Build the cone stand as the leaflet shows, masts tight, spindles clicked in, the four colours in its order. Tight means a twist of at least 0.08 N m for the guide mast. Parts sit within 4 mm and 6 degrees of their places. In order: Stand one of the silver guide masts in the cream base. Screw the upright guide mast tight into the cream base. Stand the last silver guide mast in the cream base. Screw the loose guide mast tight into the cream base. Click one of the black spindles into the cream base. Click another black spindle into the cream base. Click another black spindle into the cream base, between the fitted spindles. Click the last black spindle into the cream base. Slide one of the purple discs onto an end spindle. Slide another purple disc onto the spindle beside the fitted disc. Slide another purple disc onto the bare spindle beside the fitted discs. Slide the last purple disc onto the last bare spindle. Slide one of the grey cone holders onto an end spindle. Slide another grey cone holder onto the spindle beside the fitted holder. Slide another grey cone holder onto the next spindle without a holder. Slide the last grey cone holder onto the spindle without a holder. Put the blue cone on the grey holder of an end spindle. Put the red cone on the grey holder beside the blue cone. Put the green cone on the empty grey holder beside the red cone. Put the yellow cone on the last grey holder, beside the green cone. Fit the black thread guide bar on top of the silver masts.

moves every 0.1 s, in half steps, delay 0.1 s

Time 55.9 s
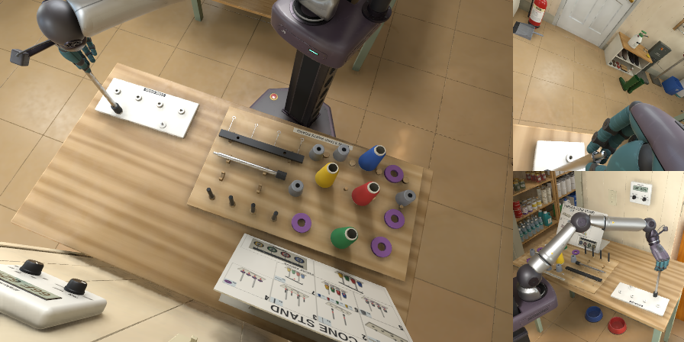C570 R391654381500600500443500582007t513534624i521558626m504554625r487550622l472552610e491594392

R503498504500452500500t501496500i500505500m500504500r500505500l500505500
R503498504500404500500t501496500i500505500m500505500r500506500l500505500
R504500502500374500500i500503500r500504500l500504500
R504500502500360500500t501508500i500494500m500496501r500497500l500497500
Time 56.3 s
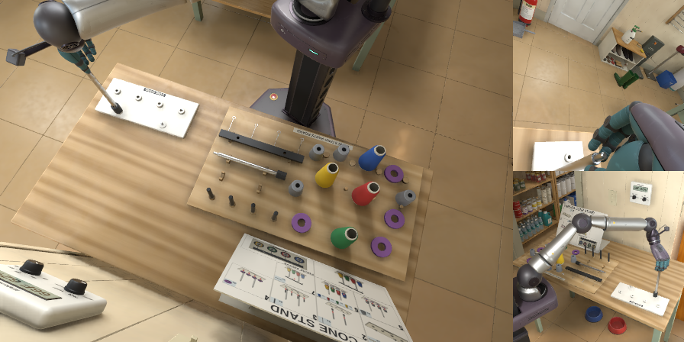C570 R391654381500600500426500567016t514530625i521563626m504558625r487555622l473557610e498584395

R504502502500356500500t501508500i500494500m500496501
R504498502499368502500t501508500i499493500m500495500
R502494501498406504500t501504499i499497499m500499499r501498500l500498500
Rt500507498i499494498m500499499
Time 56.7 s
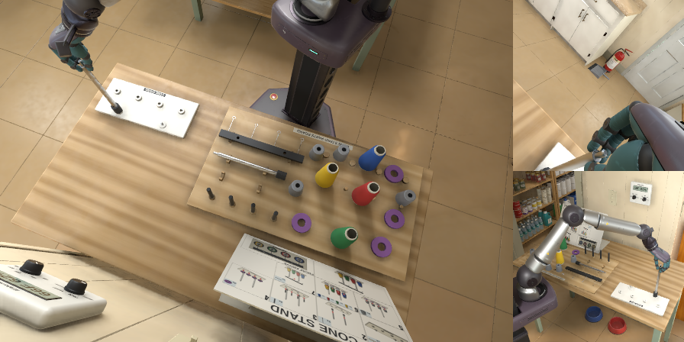C570 R392654381501600501400501499007t515535625i521560627m504554626r487551622l473554610e497571413

Rt500512496i500492497m501498499
R502496501499504502500t499514495i500491497
R502498501500546500500t499510497i500493498
R502496501500588500500
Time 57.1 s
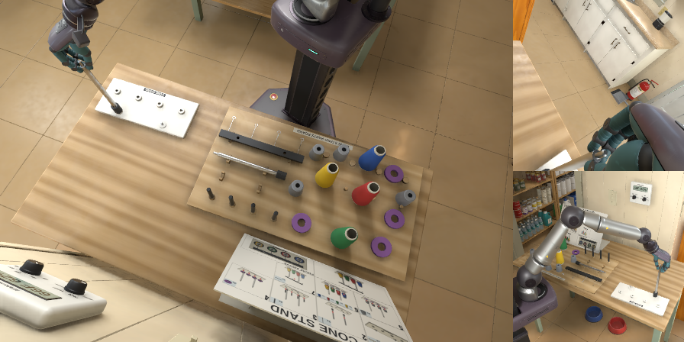C570 R392654381500600500401500487005t515536625i521559626m504553625r488551622l472553610e497571414

R502496501500622500500t500509497e516564375
R500494500501638503500t502510497
R501494503503642504500t503511496i499493497
R501494503504636502500t503513496i499493497m500497499
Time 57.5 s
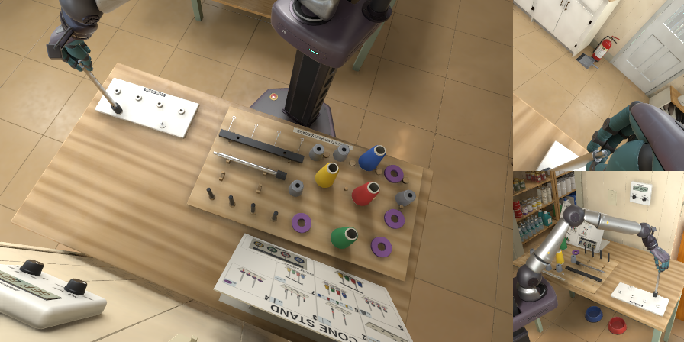C570 R392654381501600499412501547006t513536625i522558626m504553625r488551622l472553610e498582396

R501496503504606502500
R503496504502564501500
R503496504t504514496
hold
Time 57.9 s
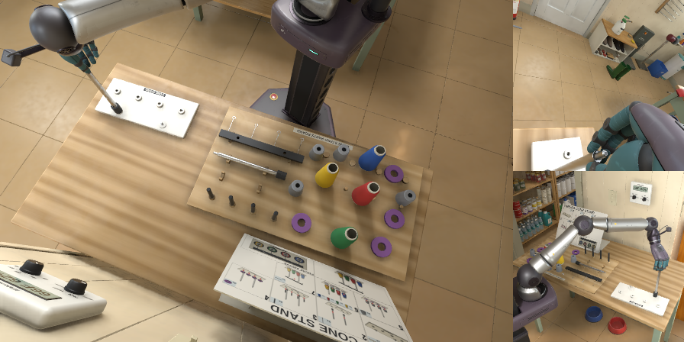C570 R392654381500600501449499586005t513536625i521558625m504553625r488551622l472553610e491596391

hold
hold
R503496504500502500500t503508498i499495499m500498499
Rt501502500i500499500m500499500
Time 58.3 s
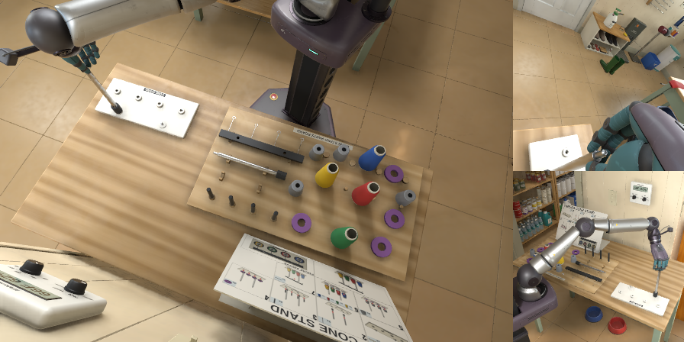C570 R392654381500600501451499587005t513536625i521558626m504553625r488551622l472553610e490596391

R502494505498500504500t500499500i500501500m500502500r500502500l500502500
R500494504494496506500t500497500i500504500m500504500r500504500l500504500
R502498505490492515500t500495499i500507499m500510500r500509500l500508500
R504504505486488522500t501484499i500516500m500515500r500519501l500519500
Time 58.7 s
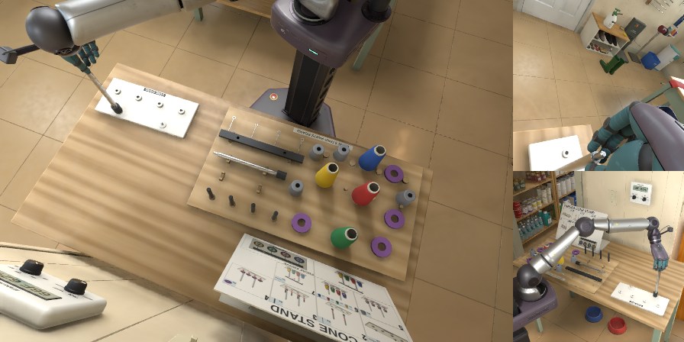C570 R391653381498600499451500587012t513532625i521561626m504556625r488553622l473555610e492594391

R506508506481484531500t502485499i500511500m500514500r500515500l500514500
R509510505477482535500t501491499m500510500
R510512507474480536500t501499500m500505500r500506499l500506499
R510512507472478535500t500502500
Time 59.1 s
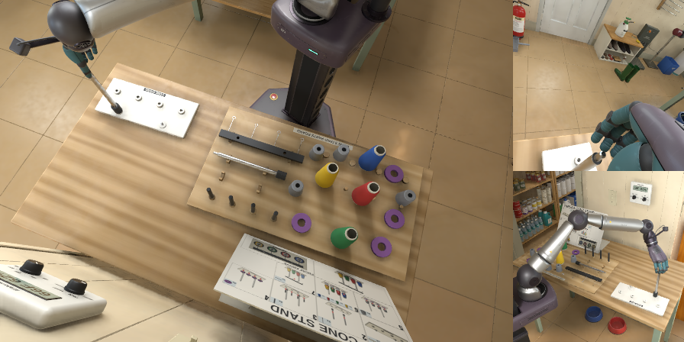C570 R391655381483598488443500582040t515518624i521573626m504572625r488570622l473571610e503583391

R507518508473474533500
R507524508475470530500t500501500
R505532507479464523500
R502536508483458516500
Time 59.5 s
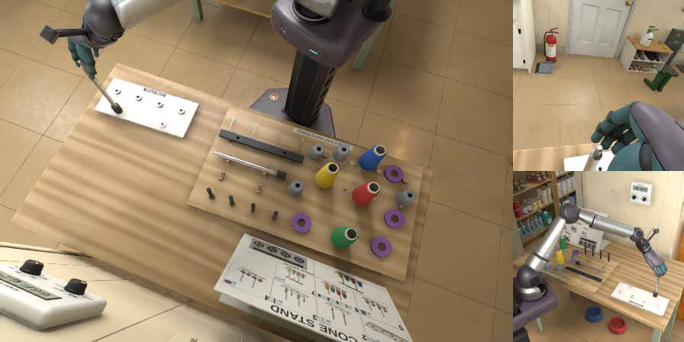C570 R392658381469591471432500573038t515520624i521573626m504573625r488574621l472576609e509576394

R501540507488452510500
R499544506495450504500
R497544505499448502500
R498546504499448502500
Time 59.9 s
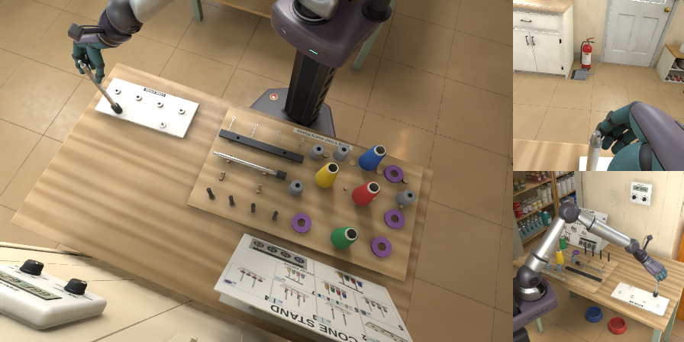C570 R392665382474587458416500554038t515520624i521573626m504573625r488574621l472576609e502572405

R496542503499448502500
R496542503497448501500
R496542503498448499500
R496542503498448499500
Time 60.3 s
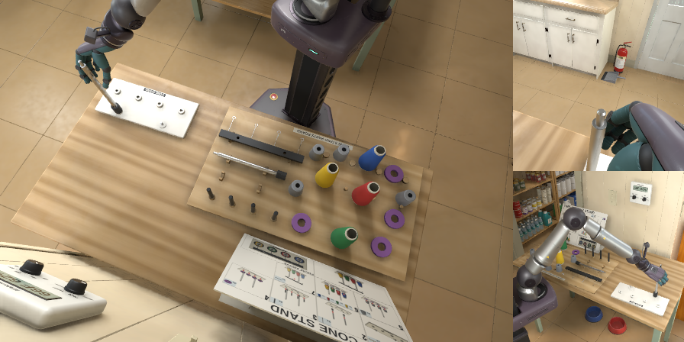C570 R392673382487587453404500528038t515520624i521573626m504573625r488574621l472576609e489573426

R496540503497448501500
R496540503499448502500
R495540504497448501500
R494542503497448501500
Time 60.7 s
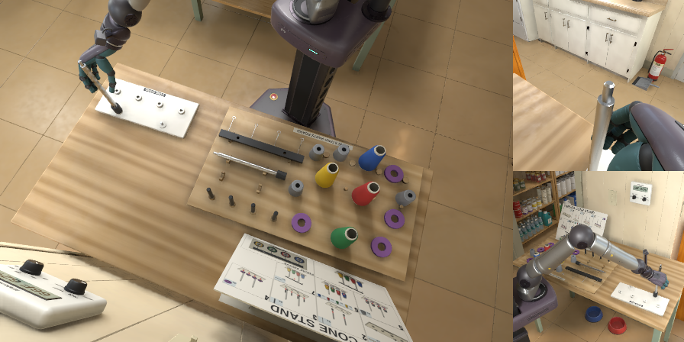C570 R392680381501587451400501500038t515520624i521573626m504573625r488574621l472576609e477584450

R494550503497448501500
R493560505497450501500e449656613
R495576504499458502500e459654582
R497588505497468501500t500505500i500494500m500495500r500496500l500494500
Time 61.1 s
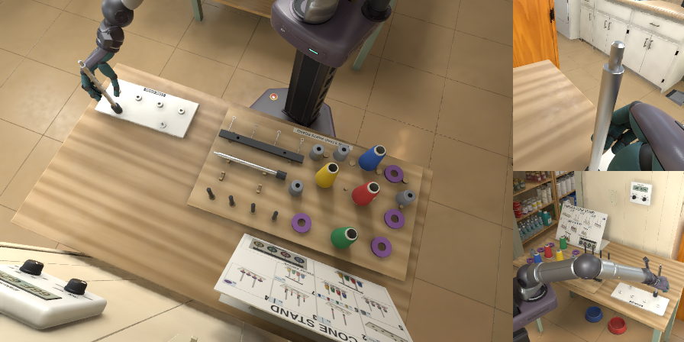C570 R392689381514587453404500472038t515520624i521573626m504573625r488574621l472576609e468606469

R501582503500480500500
R502564501t500505500i500494500m500495500r500496500l500494500
R502538501500496500500t500504500i500494500m500495500r500496500l500495500
Rt500504500i500494500m500495500r500496500l500495500
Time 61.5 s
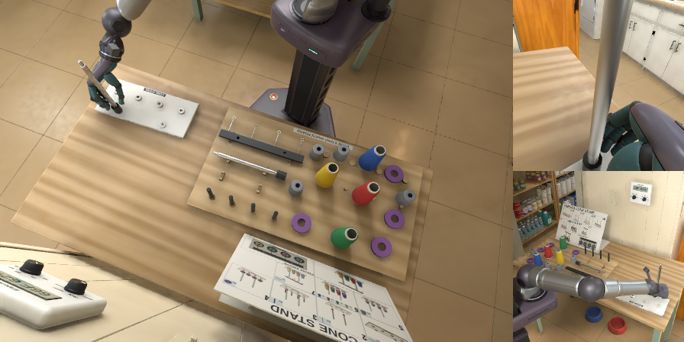C570 R391701382520587455408500461027t515525624i521567626m504568625r488569621l472569609e465620472

Rt500504500i500498500m500495500r500496500l500495500
Rt500501500m500495500r500496500l500495500
Rt500499500m500497500r500496500l500495500
Rt500509498i499492498m500498499r500492500l500496500
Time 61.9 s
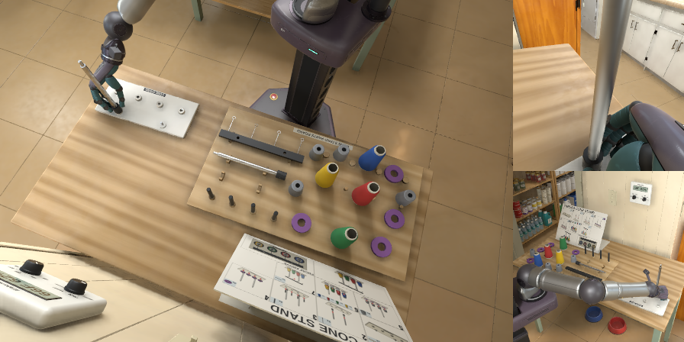C570 R391702382520587454408500461022t515527625i522565626m504563626r488564621l472563609e465621472

Rt501518495i499487496m500496498
Rt502525492i499484495m500494497
Rt502523492
Rt502523492i499483495m500493498r500499500l500498500
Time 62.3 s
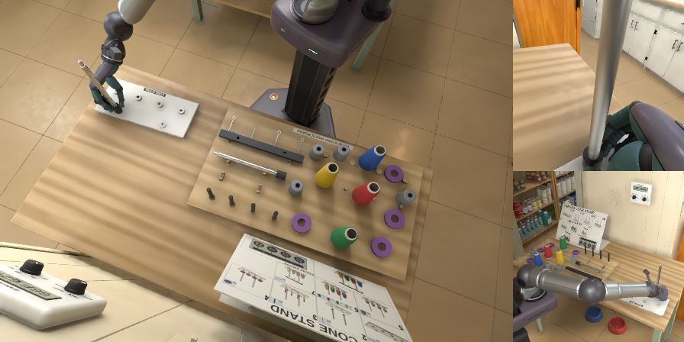C570 R391702382520587454408500461019t515530624i522564626m504562625r488557621l472559609e465621472

hold
Ri498483494m501493497
R504498500500510500500
R504500500500520500500
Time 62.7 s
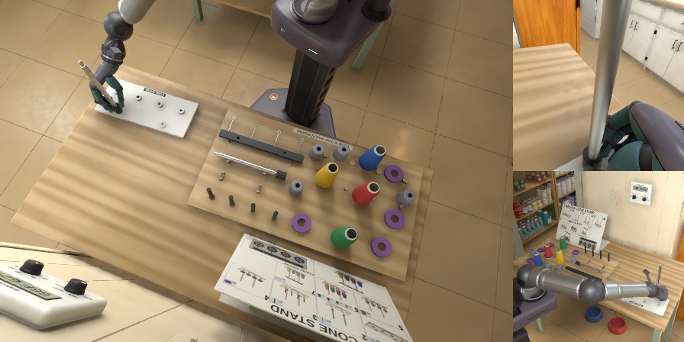C570 R391702382520587454408500461018t515530624i522564626m504562625r488556621l472558609e465620472

R507500499500534500500
R507500499500542500500
R509500500500548500500
R509502500500552500500
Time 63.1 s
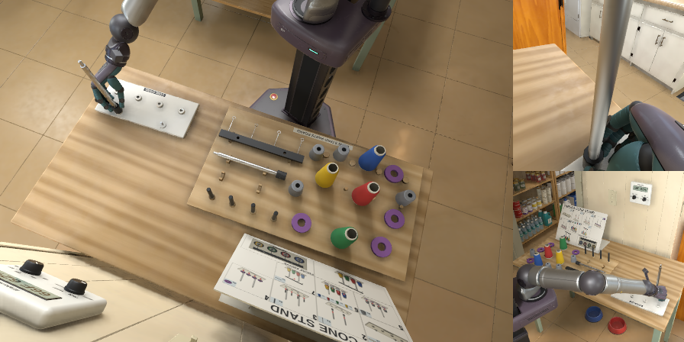C570 R391702382511587452403500478018t514530624i521564626m504562625r488556621l472558609e466606462

R509500500500554500500
R506500501502554501500
R506500501502554501500
R506500501502556501500
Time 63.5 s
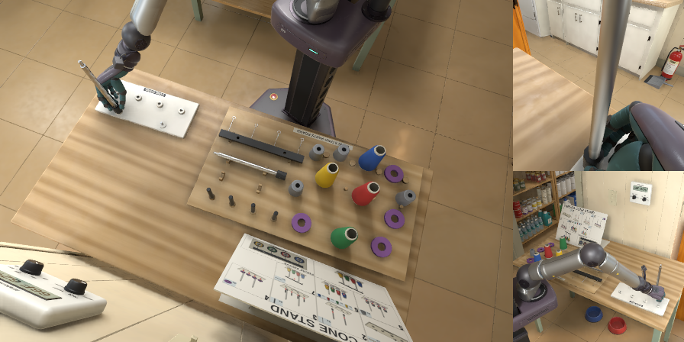C570 R392703382497587450400501506018t514530624i521564626m504563625r488556621l472558609e472592434

R504500500500556500500
R504500500500554500500
R504500500500552500500
R504500500502550501500
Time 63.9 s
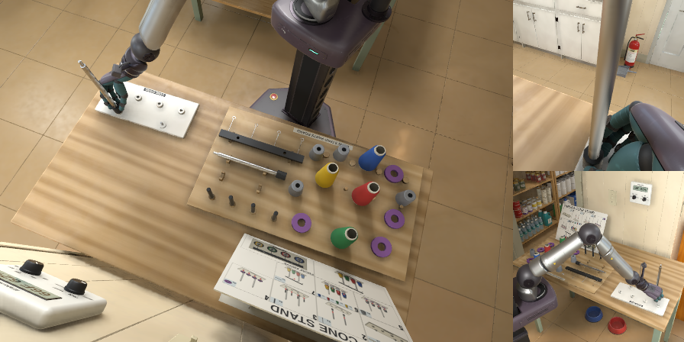C570 R392703382483587453406501535019t514530624i521564626m504562625r488556621l472558609e482590407

R503498499502546501500
R503498499502540501500
R501498498500528500500
R500498500t504523492m500494498
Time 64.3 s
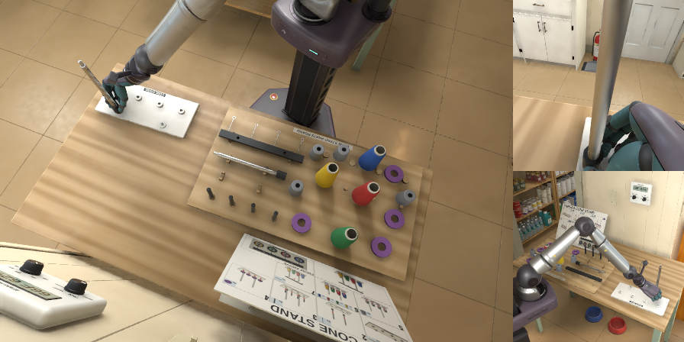C570 R392702382472587459417500556019t514530624i521564626m504562625r488556621l472558609e494597387

hold
hold
hold
Rt503518494i500488496m500496498
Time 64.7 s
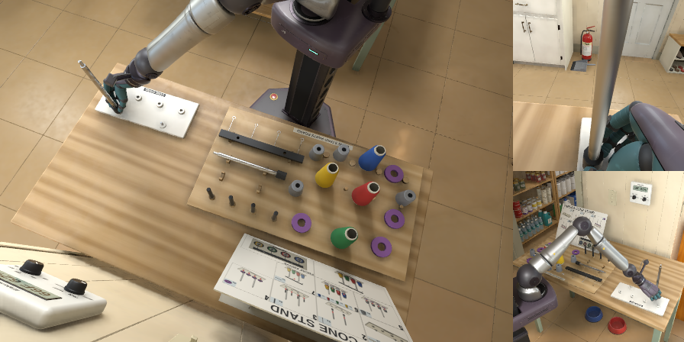C570 R392702382471587460420501560019t515529624i521563626m504562625r488556621l472558609e495599385

Rt501506499i500496499m500499500
Rt500499500i500501500m500501500r500501500l500501500
Rt500497500i499504500m500504500r500504500l500504500
Rt500496500i499505500m500506500r500506500l500506500
Rt501492499i500510499m500511500r500513500l500516500
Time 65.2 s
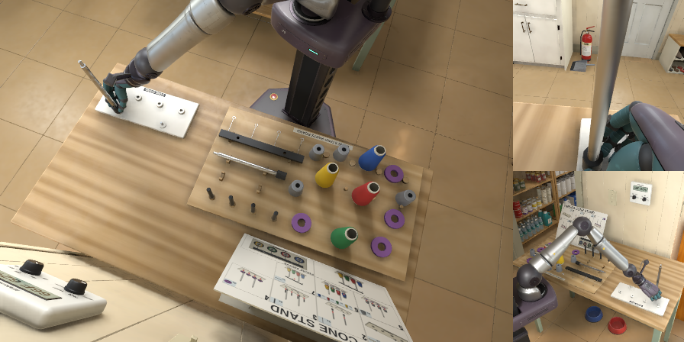C570 R392702382471587460420501560025t514526624i521566626m504564625r488559621l473560609e495599385

Rt501493500i500507500r500510500
Rt501496500m500505500r500510500l500510500
Rt500500501
Rt500501500
